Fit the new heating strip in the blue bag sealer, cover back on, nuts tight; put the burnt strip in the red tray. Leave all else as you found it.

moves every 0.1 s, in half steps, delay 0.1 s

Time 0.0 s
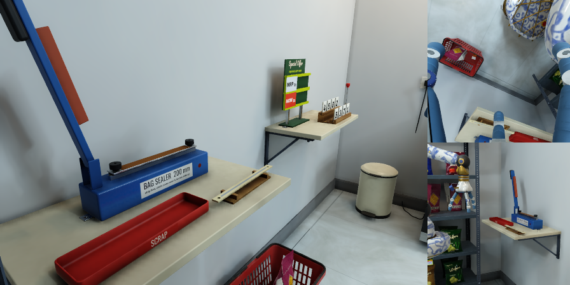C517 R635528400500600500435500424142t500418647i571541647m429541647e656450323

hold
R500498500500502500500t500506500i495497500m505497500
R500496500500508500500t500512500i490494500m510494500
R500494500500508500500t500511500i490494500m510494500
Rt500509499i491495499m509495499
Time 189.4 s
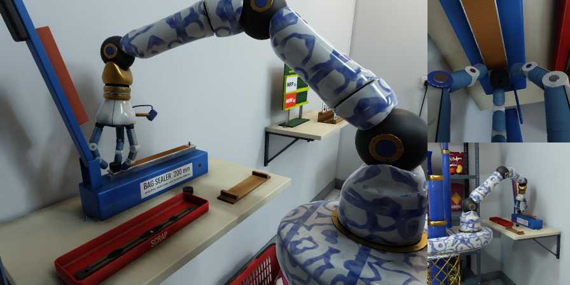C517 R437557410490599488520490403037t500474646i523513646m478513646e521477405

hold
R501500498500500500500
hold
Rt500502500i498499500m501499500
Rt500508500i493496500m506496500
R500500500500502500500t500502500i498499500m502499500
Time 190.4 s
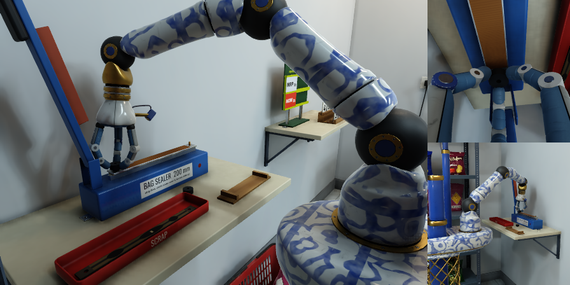C517 R437557410490599488520490403025t500481646i517510646m481511646e521477405

R500500500500504500500t500509495i486492492m517490491
R500500500499512497500t500516491i479488486m525486485
R501500503495546493500m522487486
R501500503492584489500t500516492i479488486m522486486
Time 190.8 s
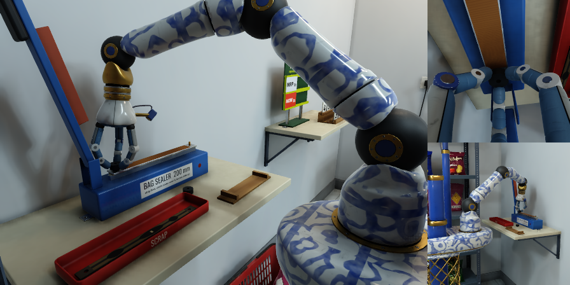C517 R437557410490599488511489401021t500482645i516508645m484511645e521477404

R502498501490604489500t500517491i476489485m522483485
R503498499489608486500i473492484m519480485
R503498499489608486500i472496485m516478486
R500498500488602488500i473500486m514474486
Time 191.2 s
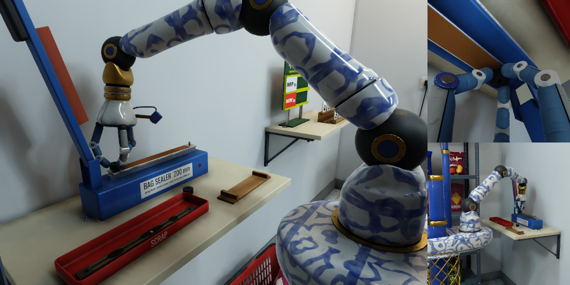C517 R437557410490599488440484422020t500484644i518500644m490517644e520475399

R500498500493564492500i472504486m511471486
Ri472506487m509469486
Rt501516491i471507486m508467485
Rt501516491i471509486m507466485
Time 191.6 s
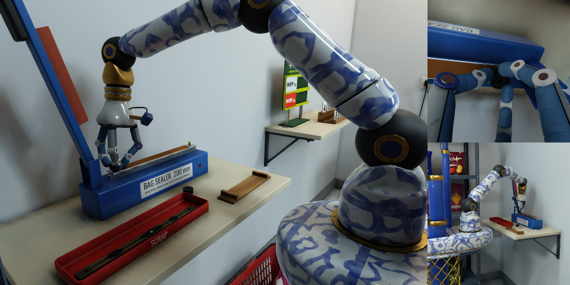C517 R437557410490599488415485450020t500484644i518498643m493518643e519474398

R500496500498510499500t501516491i470510486m507465485
R500498500494546495500
R500498500491578491500t501516491i470512486
R497496501495560493500t501516491
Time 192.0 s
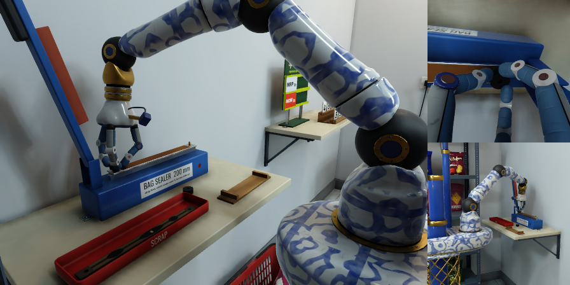C517 R437557410490599488406486469020t500484644i517499643m492518643e519474396

Rt502515492
Rt502516491i469512486
Rt502517491i471512487
R497498505498510499500t502517491
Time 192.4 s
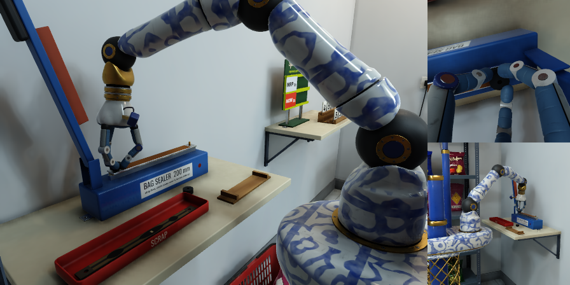C517 R437557409490599488402488487019t500483644i515498642m492518643e519474395

R499500506495548496500t502517491i473513489
R499500506493580492500t502517491
R500498509495560493500t502516491i475514490
R499500511t502516491i477516491
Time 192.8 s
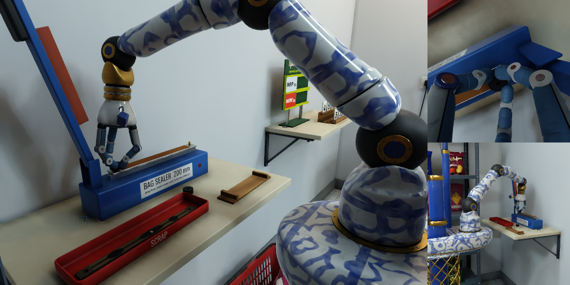C517 R437556408489599488403492522016t500484644i511495640m494519643e518473393

Rt500518491i480500490m514476487
hold
Rt500517491i481499490m514478488
Rt500511494i487503494m505482493
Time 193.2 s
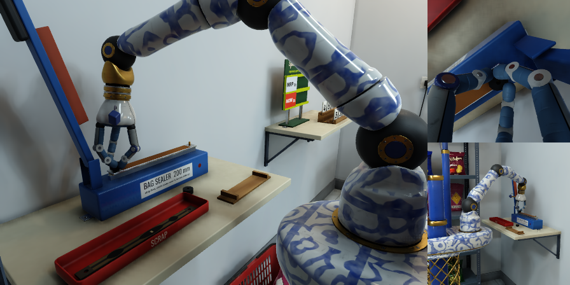C517 R437556409489599487404493527017t500484645i512493641m499518641e518473393

Rt500498499i501512502m491490501
Rt500489502i512519506m480497505
R501498507t500488502i515522507m476499506
R505484509t500489502i516523507m473500506
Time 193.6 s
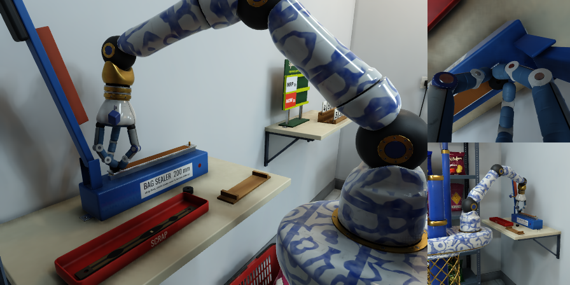C517 R436556409488599488404492527023t500477645i517501643m494517642e518473393

R510472507500496500500t500496501i507511503m480499504
R534470508504474502500i501503500m494499501
R559482511508448502500m501498500
R575500510513428502500i498498499m504499499
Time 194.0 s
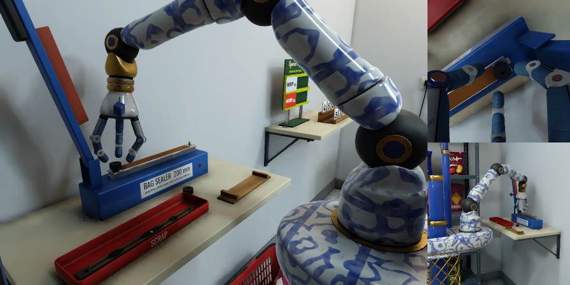C517 R442551411489599488401491514047t500471647i527516647m471515647e524468394

R579516507513420500500
R579524507514418498500m502500500
R580530509512416497500
R575536514511416496500
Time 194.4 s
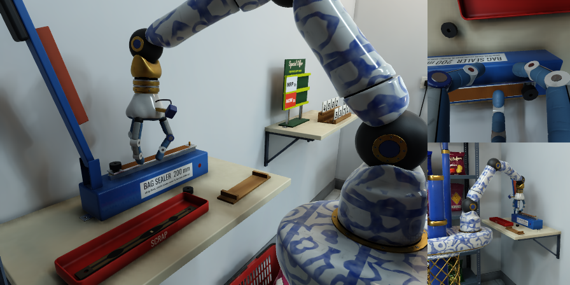C517 R461556413495600495414493449043t500471647i526515646m474515647e535462393

R572542517509416495500e527486500
R563548521507420495500
R552550525506426496500
R538544523503444499500
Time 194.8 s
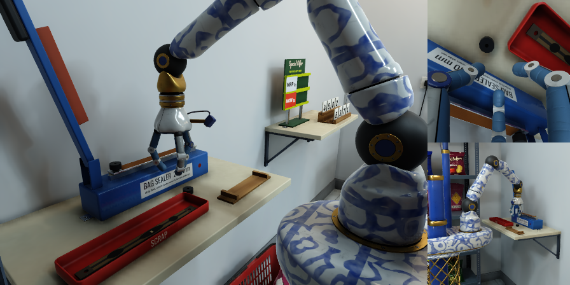C517 R474565417500600499453499412043t500471647i526515646m475515647e540460395

R525532517500462500500
R513516511501480498500
R503504504
R500500500500500500500
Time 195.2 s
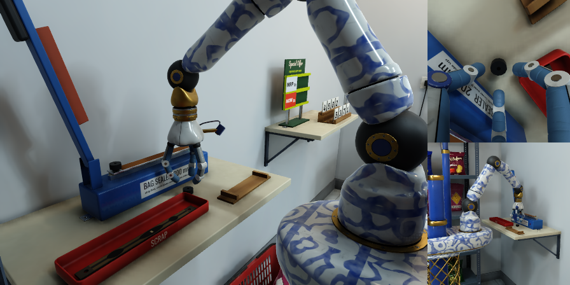C517 R478571420501600500476500403043t500471647i526515646m475515647e540461397

hold
hold
R500510500
R500520500
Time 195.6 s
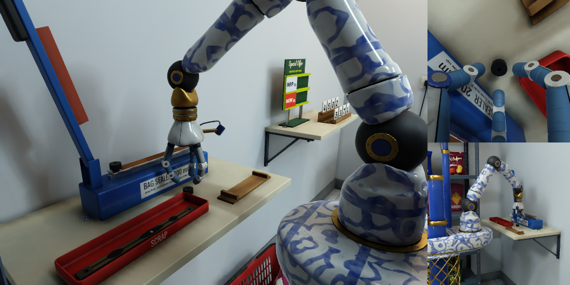C517 R478571420500600499476499403043t500471647i526515646m475515647e540461398

R500526500
R499528502
R499526502
R500522500
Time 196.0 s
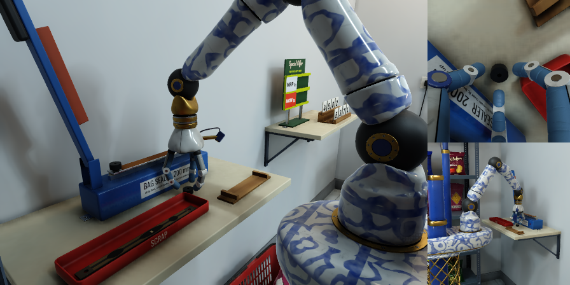C517 R478577421500600499476499403043t500471647i526515646m475515647e537463400

hold
hold
R500500500
hold
